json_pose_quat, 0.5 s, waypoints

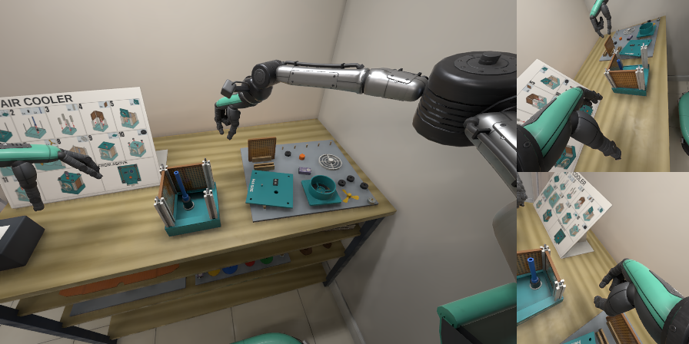R 627 -50 206, -5 17 -98, 82 57 6, 8, tips 15 30 124, 15 63 125, 6 44 74, -10 40 66, -22 39 59. L 501 321 192, -13 -11 -98, -64 77 0, 96, tips 15 12 123, 21 -106 124, 4 -106 125, -13 -107 122, -28 -104 102. Base. Head -14 41. Camera 108 -20 549, 69 -18 -70, -23 -97 1
{"right": {"position": [0.627, -0.050, 0.206], "rotation": [0.060, -0.460, -0.884, -0.066], "gripper": 0.008, "thumb": [0.015, 0.030, 0.124], "index": [0.015, 0.063, 0.125], "middle": [0.006, 0.044, 0.074], "ring": [-0.010, 0.040, 0.066], "little": [-0.022, 0.039, 0.059]}, "left": {"position": [0.501, 0.321, 0.192], "rotation": [0.082, 0.341, -0.936, 0.031], "gripper": 0.096, "thumb": [0.015, 0.012, 0.123], "index": [0.021, -0.106, 0.124], "middle": [0.004, -0.106, 0.125], "ring": [-0.013, -0.107, 0.122], "little": [-0.028, -0.104, 0.102]}, "base": [0.000, 0.000, 0.000], "head": [-0.236, 0.719]}

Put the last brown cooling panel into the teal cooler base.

{"right": {"position": [0.697, -0.169, 0.155], "rotation": [0.086, -0.695, -0.708, -0.091], "little": [-0.021, 0.039, 0.059]}, "head": [-0.235, 0.719]}
